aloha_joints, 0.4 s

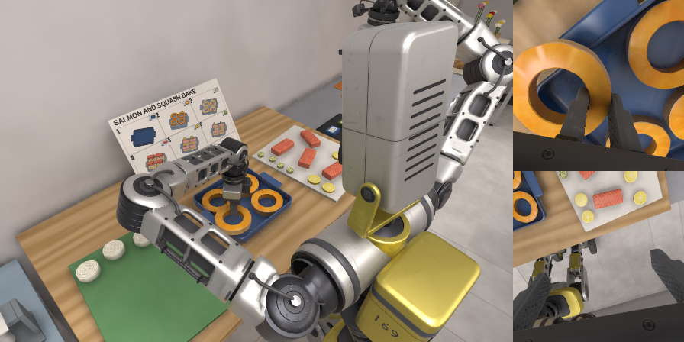R joints -5 138 37 82 -40 115 -157, 325 -325 424, 0 0 -100, 0 -100 0, 110. L joints 108 22 -109 101 -75 76 120, 416 53 72, -1 0 -100, 72 -69 -1, 22. Torso joints 394. Base. Camera -89 412 755, 57 -50 -65, -64 -77 3
[1.880, 0.382, -1.902, 1.755, -1.315, 1.323, 2.099, 0.20, -0.084, 2.412, 0.639, 1.435, -0.702, 2.011, -2.745, 1.00, 0.394, 0.000, 0.000, 0.000]

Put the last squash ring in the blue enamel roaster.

[1.838, 0.228, -1.920, 1.591, -1.305, 1.292, 2.151, 0.11, -0.083, 2.410, 0.639, 1.438, -0.702, 2.010, -2.744, 1.00, 0.395, 0.000, 0.000, 0.000]
